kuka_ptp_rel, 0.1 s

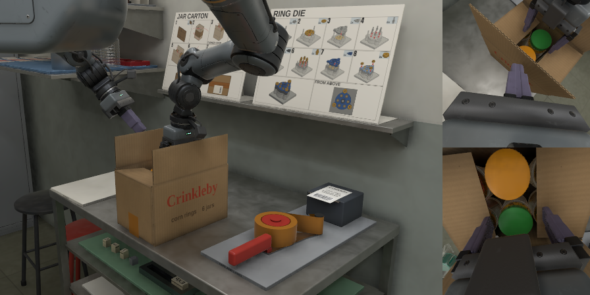R joints 61 15 -77 63 -73 -25 70, 545 -67 164, 7 10 -99, 86 -52 1, 94. L joints 85 25 -120 65 -23 36 -121, 610 74 250, 1 -67 -74, -100 -2 0, 0. Torso joints 662. Base. Camera -523 -421 525, 94 21 -26, 22 -98 1

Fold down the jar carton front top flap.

R: PTP_REL {A1 -0.02, A2 0.06, A3 0.00, A4 0.08, A5 -0.03, A6 -0.01, A7 0.03}
L: PTP_REL {A1 -0.17, A2 -0.26, A3 0.34, A4 0.99, A5 0.04, A6 -1.22, A7 0.49}
L: GRIP(0.2)
